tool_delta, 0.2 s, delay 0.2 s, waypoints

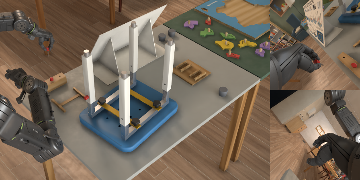R -516 1082 1282, -34 77 54, -67 -60 43, 46, tips 13 10 105, 20 69 106, 5 69 105, -8 34 55, -18 33 50. L -397 1041 1479, 1 100 1, -80 1 -61, 8, tips 13 -27 104, 20 -46 105, 5 -49 105, -9 -36 47, -18 -35 43. Base. Camera 1203, 1 66 75, 100 -1 0

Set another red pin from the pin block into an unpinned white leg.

R492486541552526534501t500500500i500501500m500499500r500499500l500500500 L501500500500500500492t500491497i499503499m500506497r501501501l501501501 B500501500
